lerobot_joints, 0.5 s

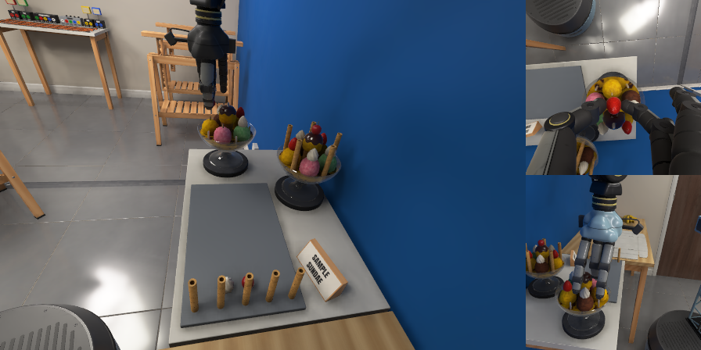R joints -10 37 13 99 -11 45 -38, 708 230 224, 1 0 -100, 41 91 1, 22, tips 0 -23 176, 30 101 173, 0 22 178, -30 100 174. Torso joints 561. Camera 508 -415 462, 44 68 -59, 88 -46 12
{"j1.pos": -9.6, "j2.pos": 36.9, "j3.pos": 13.4, "j4.pos": 99.1, "j5.pos": -11.4, "j6.pos": 44.6, "j7.pos": -37.6, "grip.pos": 15, "thumb_x.pos": 0.0, "thumb_y.pos": -23.2, "thumb_z.pos": 176.0, "index_x.pos": 30.3, "index_y.pos": 100.9, "index_z.pos": 173.4, "middle_x.pos": 0.0, "middle_y.pos": 22.4, "middle_z.pos": 178.0, "ring_x.pos": -30.3, "ring_y.pos": 100.1, "ring_z.pos": 173.7, "t1.pos": 561.4}

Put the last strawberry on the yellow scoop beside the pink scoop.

{"j1.pos": -9.6, "j2.pos": 38.0, "j3.pos": 13.1, "j4.pos": 99.8, "j5.pos": -11.7, "j6.pos": 42.8, "j7.pos": -37.5, "grip.pos": 5, "thumb_x.pos": 0.0, "thumb_y.pos": -18.9, "thumb_z.pos": 174.7, "index_x.pos": 30.3, "index_y.pos": 101.3, "index_z.pos": 173.2, "middle_x.pos": 0.0, "middle_y.pos": 14.8, "middle_z.pos": 175.4, "ring_x.pos": -30.3, "ring_y.pos": 100.9, "ring_z.pos": 173.1, "t1.pos": 561.3}
